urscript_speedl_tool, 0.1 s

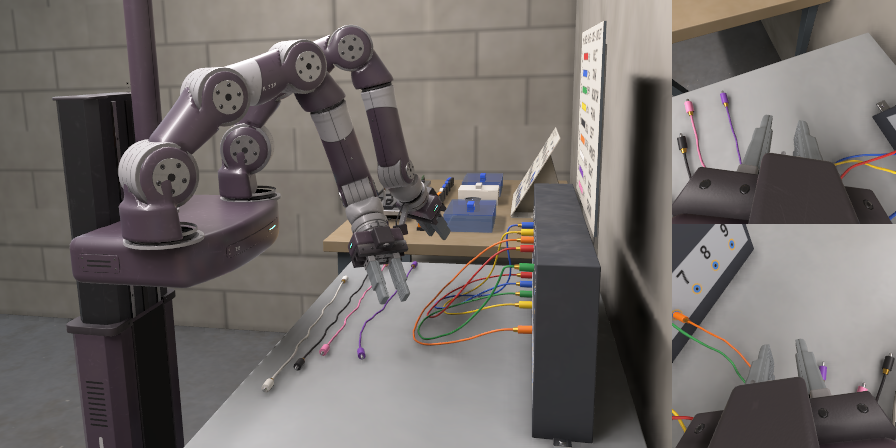R 88 393 1208, 24 70 -67, -94 -1 -34, 29. L 225 378 1622, 47 71 53, 69 8 -72, 29. Base. Camera 510, -1 21 98, 100 3 0

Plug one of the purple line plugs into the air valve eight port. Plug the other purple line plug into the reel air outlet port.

speedl(in_tool([-0.077, 0.066, 0.004, -0.47, 0.00, 0.46]), a=5) # right
rq_move(176) # right
speedl(in_tool([0.004, -0.154, 0.117, 0.43, -0.06, -0.54]), a=5) # left
rq_move(176) # left
set_base([0.000, 0.000, 0.00])
